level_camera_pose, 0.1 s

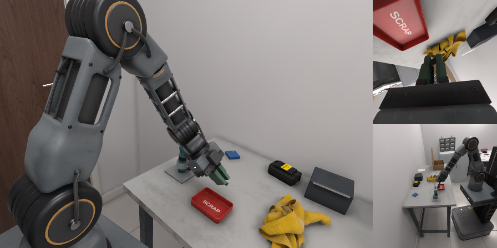R 132 393 500, 67 72 -21, 58 -32 75, 9. Base. Camera 1317, 3 40 91, 100 -7 0
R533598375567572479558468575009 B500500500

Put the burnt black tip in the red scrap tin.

R530601372566570474543494590000
